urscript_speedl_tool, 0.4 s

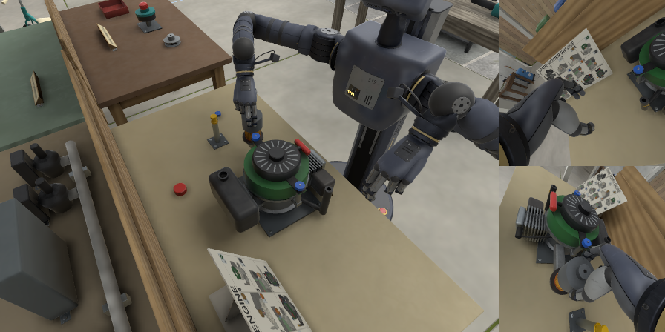R -23 685 810, 1 100 0, 1 0 -100, 68, tips 15 6 125, 24 89 126, 6 89 125, -10 43 56, -22 42 51. L 277 567 411, 0 100 0, 79 0 61, 63, tips 15 -8 124, 24 -85 125, 6 -85 125, -10 -40 66, -21 -39 60. Base. Camera 1639, -3 76 65, 100 4 0

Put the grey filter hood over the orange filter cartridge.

speedl(in_tool([0.001, -0.001, 0.072, 0.00, 0.00, 0.00]), a=5) # right
rq_move(114) # right
set_thumb([0.000, 0.000, 0.000]) # right
set_index([0.000, 0.000, 0.000]) # right
set_middle([0.000, 0.000, 0.000]) # right
set_ring([0.000, 0.000, 0.000]) # right
set_little([0.000, 0.000, 0.000]) # right
speedl(in_tool([0.000, 0.000, 0.000, 0.00, 0.00, 0.00]), a=5) # left
rq_move(89) # left
set_thumb([0.000, 0.000, 0.000]) # left
set_index([0.000, 0.000, 0.000]) # left
set_middle([0.000, 0.000, 0.000]) # left
set_ring([0.000, 0.000, 0.000]) # left
set_little([0.000, 0.000, 0.000]) # left
set_base([0.000, 0.000, 0.000])
